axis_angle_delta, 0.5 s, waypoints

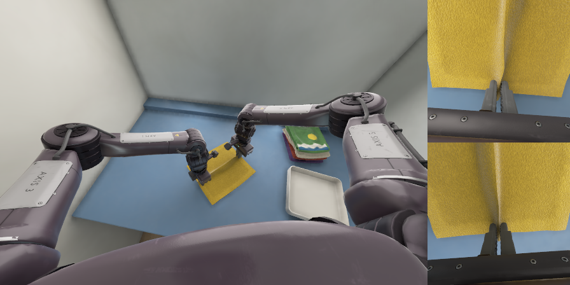R 504 -210 27, -1 0 -100, 89 45 -1, 5. L 398 6 29, -1 0 -100, -89 -45 1, 6. Base. Camera 130 -13 687, 58 -9 -81, -16 -99 0

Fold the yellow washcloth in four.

right position: 0.2 0.1 6.0; rotation: 0.64 -0.77 -0.03 3.7; gripper: 0.5
left position: 0.1 0.1 6.0; rotation: 0.21 -0.98 -0.01 3.5; gripper: 0.3
base: 0.0 0.0 0.0
